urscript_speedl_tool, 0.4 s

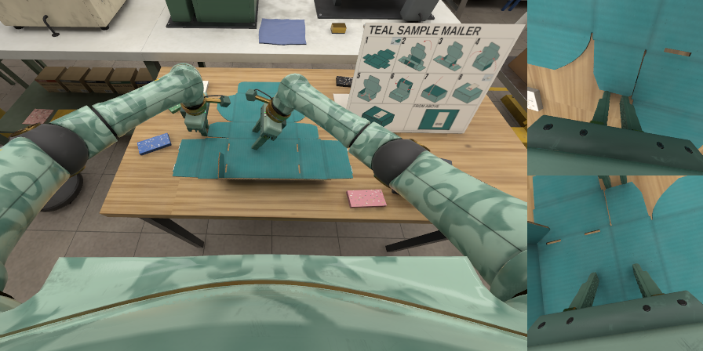R -25 520 421, -48 88 1, 1 0 100, 61. L -200 522 457, -6 98 17, -7 16 -98, 19. Base. Head 0 62. Camera 1388, 0 88 47, 100 0 0

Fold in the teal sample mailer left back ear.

speedl(in_tool([0.000, 0.000, 0.000, 0.00, 0.00, 0.00]), a=5) # right
rq_move(113) # right
speedl(in_tool([0.001, 0.005, -0.005, 0.20, 0.08, -0.29]), a=5) # left
rq_move(210) # left
set_base([0.000, 0.000, 0.000])
set_head([0.00, 0.00])
